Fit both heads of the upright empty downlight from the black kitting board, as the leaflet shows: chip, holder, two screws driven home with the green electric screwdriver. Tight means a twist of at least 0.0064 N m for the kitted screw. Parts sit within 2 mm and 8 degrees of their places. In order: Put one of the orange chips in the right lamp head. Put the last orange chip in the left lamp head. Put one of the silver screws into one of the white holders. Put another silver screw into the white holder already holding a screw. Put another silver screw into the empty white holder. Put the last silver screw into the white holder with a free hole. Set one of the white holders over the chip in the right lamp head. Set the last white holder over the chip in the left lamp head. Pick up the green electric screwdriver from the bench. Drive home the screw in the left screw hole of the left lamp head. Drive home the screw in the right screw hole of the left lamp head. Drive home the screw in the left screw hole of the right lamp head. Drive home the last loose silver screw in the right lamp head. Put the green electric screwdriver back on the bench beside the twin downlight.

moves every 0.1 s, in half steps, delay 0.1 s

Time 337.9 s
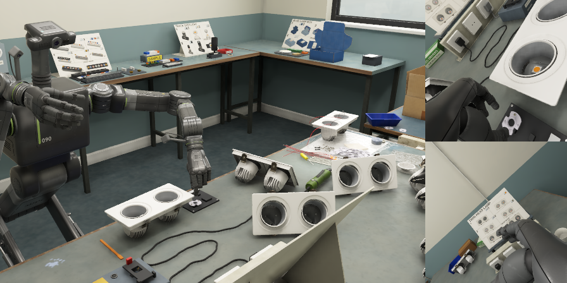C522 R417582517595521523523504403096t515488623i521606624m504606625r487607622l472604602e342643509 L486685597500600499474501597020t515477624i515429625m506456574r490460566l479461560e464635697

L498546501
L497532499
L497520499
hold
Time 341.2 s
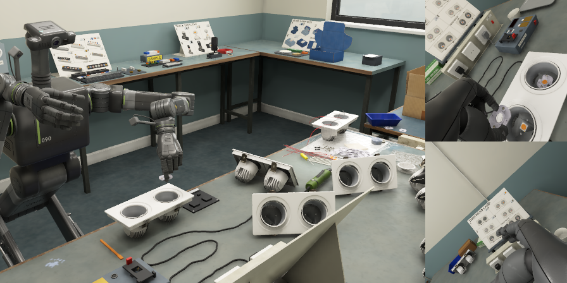C522 R417582517595521523523504403096t515488623i521606624m504606625r487607622l472604602e341643509 L463661576500600500474500597015t515474624i515432625m506456568r490459561l479460555e470629677

hold
hold
hold
L499514503
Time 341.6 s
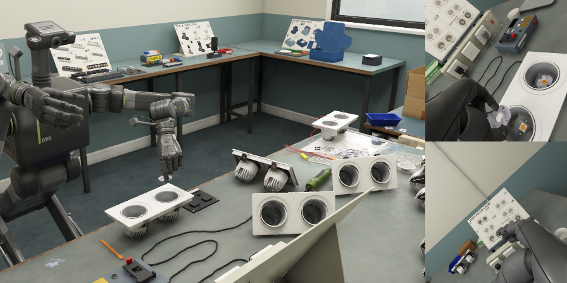C522 R417582517595521523523504403096t515488623i521606624m504606625r487607622l472604602e341643509 L463661576500600500474500597015t515474624i515432625m506456568r490459561l479460555e470629676

L501532502500498500500
L501550502
L500554500e498518507
L498558501e496518508
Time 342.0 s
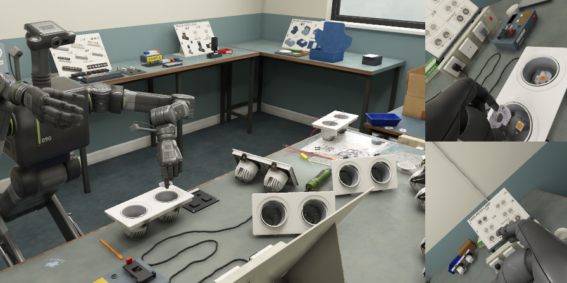C522 R417582517595521523523504403096t515488623i521606624m504606625r487607622l472604602e341643509 L463668576500600500474500596015t515474624i515432625m506456568r490459561l479460555e469632677

L498554501
L500542500
L498534501
L498524501
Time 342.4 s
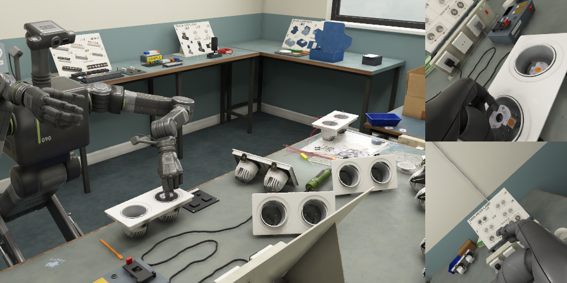C522 R417582517595521523523504403096t515488623i521606624m504606625r487607622l472604602e341643510 L463679576500600500473500596015t515474624i515432625m506456568r490459561l479460555e469635678

L498518501
L498508501
L498502501
hold
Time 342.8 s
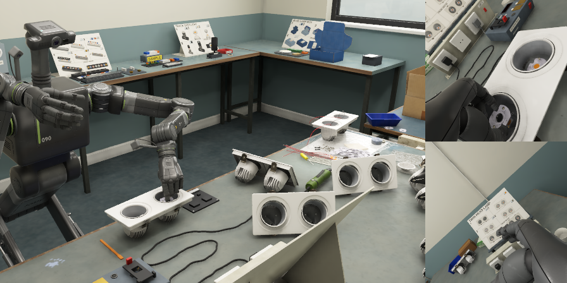C522 R417582517595521523523504403096t515488623i521606624m504606625r487607622l472604602e341643510 L463682576500600500473500596015t515474624i515432625m506456568r490459561l479460555e468637678

hold
hold
Lt500498500i500502500
Lt499500500i500501500
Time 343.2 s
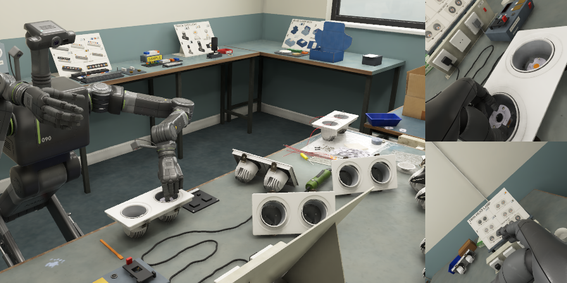C522 R417582517595521523523504403096t515488623i521606624m504606625r487607622l472604602e341643510 L463682576500600500473500596015t515474624i515432625m506456568r490459561l479460555e468637678

Lt500501500i500499500
Lt500502500i500498500
hold
hold
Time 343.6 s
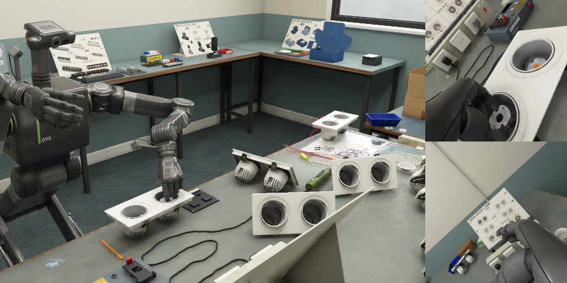C522 R417582517595521523523504403096t515488623i521606624m504606625r487607622l472604602e341643510 L463682576500600500473500596018t515476625i515431625m506456568r490459561l479460555e468637678

L499496503
L499492503
L498486501
L498478501t500501500m500500502r500500501l500500501
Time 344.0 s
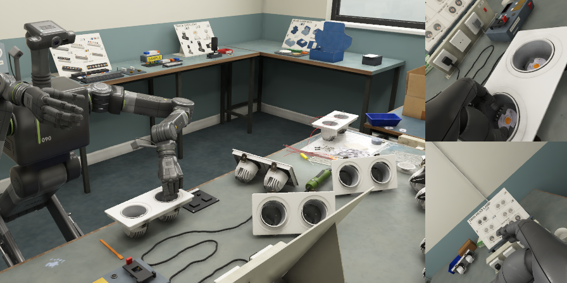C522 R417582517595521523523504403096t515488623i521606624m504606625r487607622l472604602e341643510 L463681577500600500473500596018t515476625i515430625m506456568r490459561l479460555e468637678

L498466501m500501503r500500502l500500502
L498450501m500501503
L498436501m500500502r500500502l500500502
L498426501m500500502r500500502
